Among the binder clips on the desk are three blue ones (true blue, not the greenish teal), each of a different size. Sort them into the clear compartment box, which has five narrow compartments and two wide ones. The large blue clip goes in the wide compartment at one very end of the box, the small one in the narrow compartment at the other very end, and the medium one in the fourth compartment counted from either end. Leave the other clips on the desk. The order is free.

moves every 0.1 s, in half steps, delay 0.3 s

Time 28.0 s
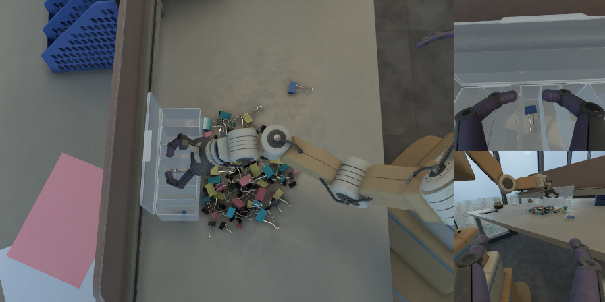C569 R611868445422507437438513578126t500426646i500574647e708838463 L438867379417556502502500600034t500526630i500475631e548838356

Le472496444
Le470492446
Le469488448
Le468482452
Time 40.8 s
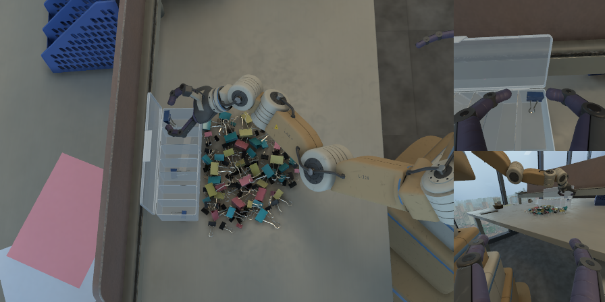C569 R611868445422507437438513578126t500426646i500574647e708838463 L440859411416554502503500600060t500537638i500460642e531824356

L554460499t500500499
L544468498t500500499
L526480497
hold
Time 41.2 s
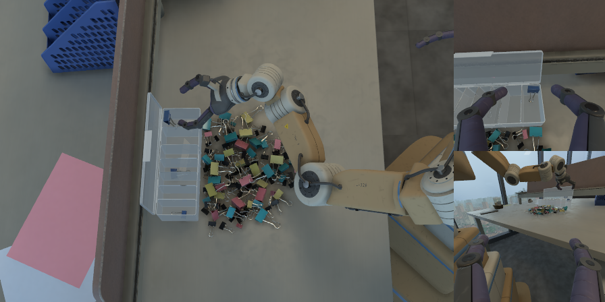C569 R611868445422507437438513578126t500426646i500574647e708838463 L453848411416554503503500600070t500544645i500457645e527822350

hold
hold
hold
hold
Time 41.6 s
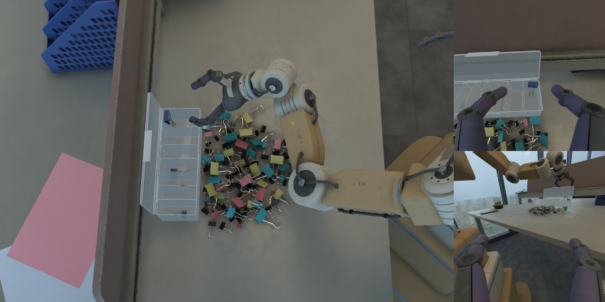C569 R611868445422507437438513578126t500426646i500574647e708838463 L457845410416554502503500600070t500543644i500457645e525820349

L502498499
hold
hold
hold
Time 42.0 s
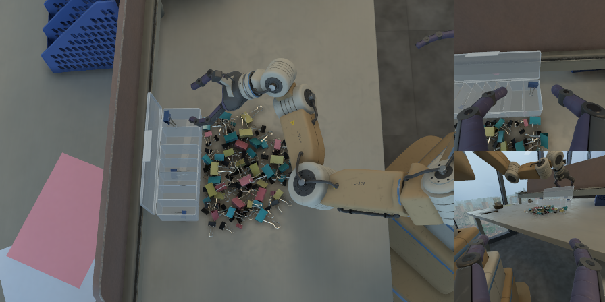C569 R611868445422507437438513578126t500426646i500574647e708838463 L457845410416554502503500600070t500543644i500457645e525820349

hold
hold
hold
hold
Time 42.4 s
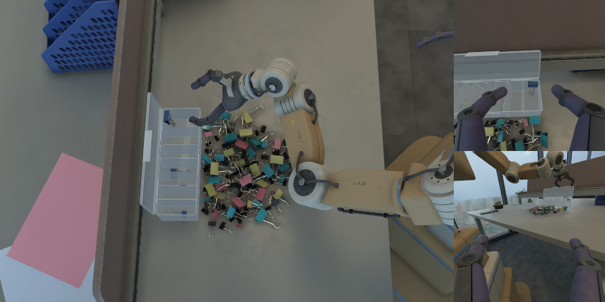C569 R611868445422507437438513578126t500426646i500574647e708838463 L457845410416554502503500600070t500543644i500457645e525820349

done
